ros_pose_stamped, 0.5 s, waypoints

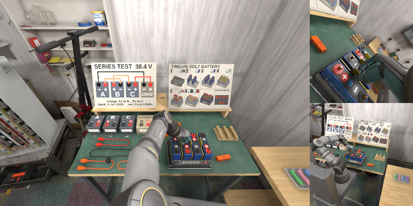R 394 78 127, -1 -1 -100, 21 -98 0, 2, tips 13 32 105, 18 47 105, 4 45 106. Base. Camera 23 170 689, 76 9 -65, 12 -99 0
pose: {position: {x: 0.3943, y: 0.0779, z: 0.1269}, orientation: {x: 0.994, y: 0.108, z: -0.004, w: 0.003}}
gripper: {position: 0.0018}
thumb: {thumb_x: 0.0130, thumb_y: 0.0316, thumb_z: 0.1050}
index: {index_x: 0.0181, index_y: 0.0468, index_z: 0.1051}
middle: {middle_x: 0.0036, middle_y: 0.0452, middle_z: 0.1059}
base: {forward: 0.0000, left: 0.0000, turn_left: 0.000}

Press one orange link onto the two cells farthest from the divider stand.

pose: {position: {x: 0.3941, y: 0.0778, z: 0.1762}, orientation: {x: 0.994, y: 0.108, z: -0.004, w: -0.001}}
gripper: {position: 0.0204}
thumb: {thumb_x: 0.0129, thumb_y: 0.0226, thumb_z: 0.1041}
index: {index_x: 0.0181, index_y: 0.0560, index_z: 0.1050}
middle: {middle_x: 0.0036, middle_y: 0.0562, middle_z: 0.1049}
base: {forward: 0.0001, left: 0.0000, turn_left: 0.000}
